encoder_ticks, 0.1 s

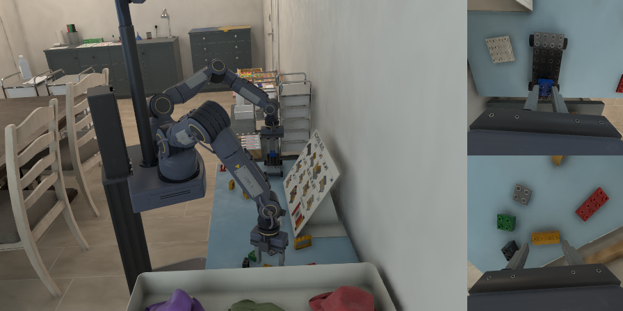R joints 78 45 22 101 -57 29 -59, 257 -543 47, 0 0 -100, 69 -73 0, 67. L joints 12 68 26 72 -56 57 -77, 579 150 102, 0 0 -100, -92 40 0, 25. Torso joints 587. Base. Camera -108 -1428 883, 26 87 -42, 94 -32 -7
2933,2555,2296,3202,1404,2373,1381,67,2184,2820,2342,2872,1413,2697,1169,25,587,0,0,2048

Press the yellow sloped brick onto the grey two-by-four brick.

2916,2574,2283,3191,1394,2366,1397,67,2184,2827,2339,2868,1411,2694,1168,14,587,0,0,2048
